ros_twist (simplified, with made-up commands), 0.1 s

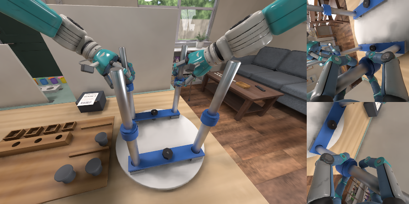R 537 -161 1017, 58 49 -65, 81 -24 54, 30, tips 0 -32 123, 12 0 117, 0 12 117, -33 0 123. L 512 21 1017, -18 -74 -65, -59 61 -53, 29, tips 0 31 123, 12 0 117, 0 -12 117, -33 0 123. Base. Head -8 36. Camera 163 -13 1173, 80 -11 -59, -14 -99 0

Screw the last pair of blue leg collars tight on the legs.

right_twist: {linear: {x: 0.003, y: -0.006, z: 0.000}, angular: {x: 0.01, y: 0.04, z: -0.61}}
right_gripper: {position: 0.015}
right_thumb: {thumb_x: 0.000, thumb_y: 0.000, thumb_z: 0.000}
right_index: {index_x: 0.000, index_y: 0.000, index_z: 0.000}
right_middle: {middle_x: 0.000, middle_y: 0.000, middle_z: 0.000}
right_ring: {ring_x: 0.000, ring_y: 0.000, ring_z: 0.000}
left_twist: {linear: {x: -0.008, y: 0.004, z: -0.001}, angular: {x: 0.00, y: 0.00, z: -0.66}}
left_gripper: {position: 0.015}
left_thumb: {thumb_x: 0.000, thumb_y: 0.000, thumb_z: 0.000}
left_index: {index_x: 0.000, index_y: 0.000, index_z: 0.000}
left_middle: {middle_x: 0.000, middle_y: 0.000, middle_z: 0.000}
left_ring: {ring_x: 0.000, ring_y: 0.000, ring_z: 0.000}
cmd_vel: {linear: {x: 0.000, y: 0.000}, angular: {z: 0.00}}
head: {pan: 0.00, tilt: 0.00}
